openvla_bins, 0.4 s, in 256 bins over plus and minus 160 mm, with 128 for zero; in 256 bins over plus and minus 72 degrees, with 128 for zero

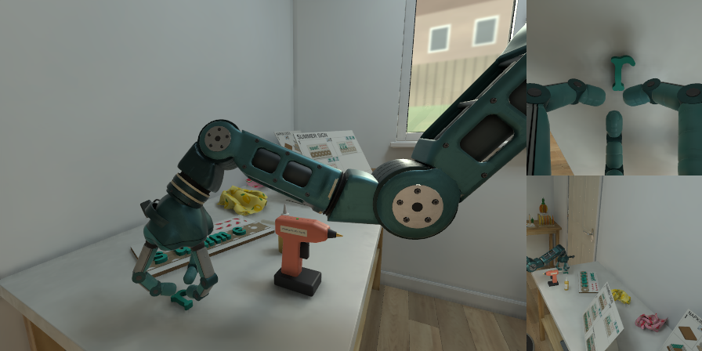R -127 186 401, -1 98 21, 92 -7 39, 22, tips 0 -19 136, 17 10 136, -17 10 136. Base. Camera 287, -3 -98 -19

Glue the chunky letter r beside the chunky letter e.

127 130 128 126 129 125 38 128 128 128 128 128 128 128 128 128 128 128 128
